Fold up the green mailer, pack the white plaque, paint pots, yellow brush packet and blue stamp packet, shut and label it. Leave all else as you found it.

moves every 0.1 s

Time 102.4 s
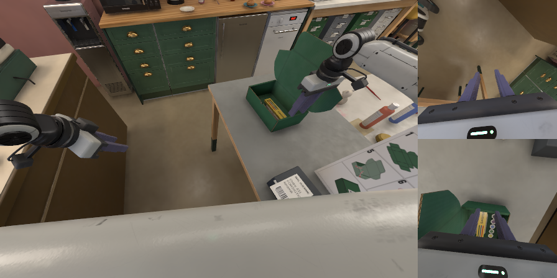C557 R594609351500600504406501466043e622544279 L420606314507592539417483554044e364530235 E495557

R526501452496500500500
R537500460
R546499473497501500500
R552498484498502500500
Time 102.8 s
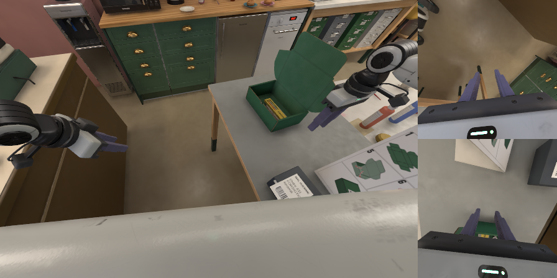C557 R609608334500600501406501467043e632540262 L420606314507592539417483554044e364530235 E495557

R555498492
R556498496500502500500
R556498497
R556498496499502500500
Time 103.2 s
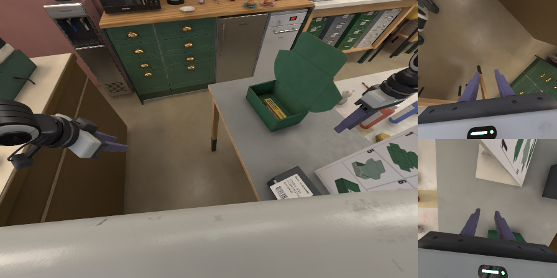C557 R630607332499600501405500469043e634537256 L420606314507592539417483554044e364530235 E495557

R555498494
R553498491500501499500
R551498482
R546499472500498499500
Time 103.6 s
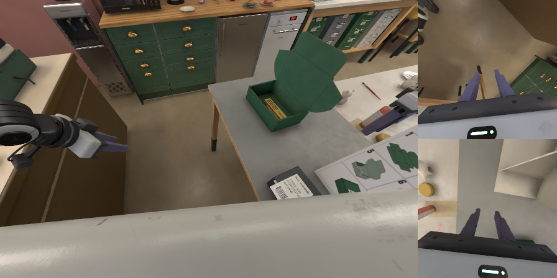C557 R656606327499600500404499471043e634537255 L420606314507592539417483554044e364530235 E495557

R538501462500493499500
R530502454501489499500
R522502450500489499500
R518502448500489500500e504481457
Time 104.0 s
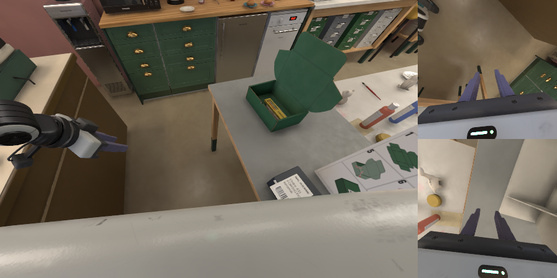C557 R670607308500600500409500458043e637530241 L420606314507592539417483554044e364530235 E495557

R516502447500489500500e501484459
R516503447500490500500
R516503446499490500500
R516503447499490501536
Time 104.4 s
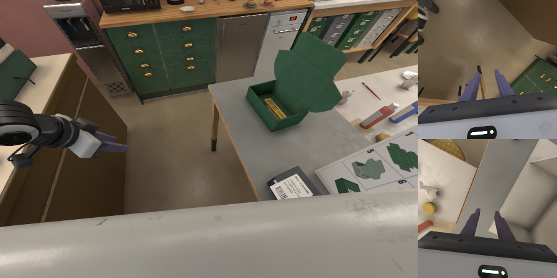C557 R677608285500600500417501444043e637523224 L420606314507592539417483554044e364530235 E495557

R516503447500490501500
R516502447500490500500
R516502447500489500500
R516502447500489500500
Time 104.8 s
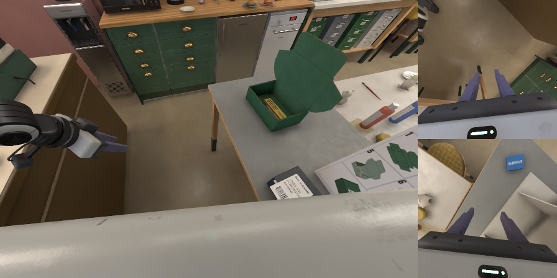C557 R684609262500600500427500432079e634519211 L420606314507592539417483554044e364530235 E495557

R516503447500490500500
R516503447499490500500
R516503447499490500500
R516502448499490500500
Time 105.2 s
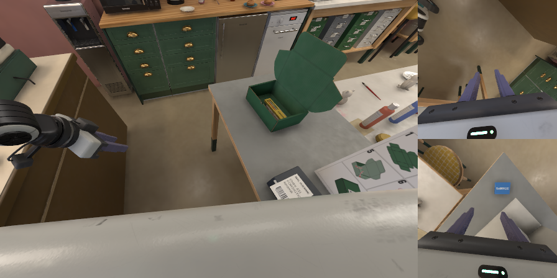C557 R691611238500600500438500422079e630519201 L420606314507592539417483554044e364530235 E495557

R514502453500490500500
R512502461500492500500
R508502473499495500500
R505501483499497500500
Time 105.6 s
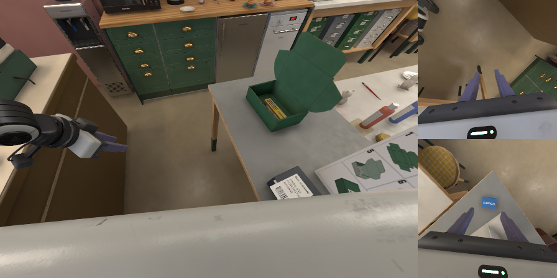C557 R696612221499600500448500415079e628522197 L420606314507592539417483554044e364530235 E495557

R503500492
hold
hold
hold
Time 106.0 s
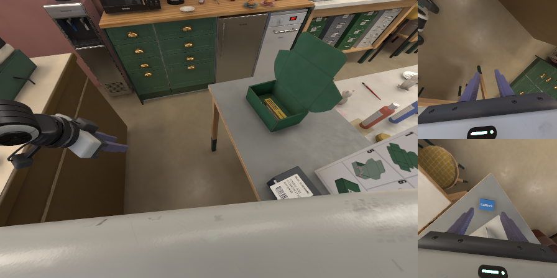C557 R696612219499600500449500414079e628523197 L420606314507592539417483554044e364530235 E495557

R501517500
R502535500
R503544500
R503544500
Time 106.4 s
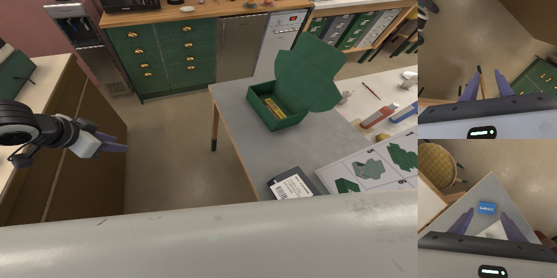C557 R697624219499600500449500414079e630530200 L420606314507592539417483554044e363530235 E495557

R502535500500500499500
R501523500
R500511499
hold
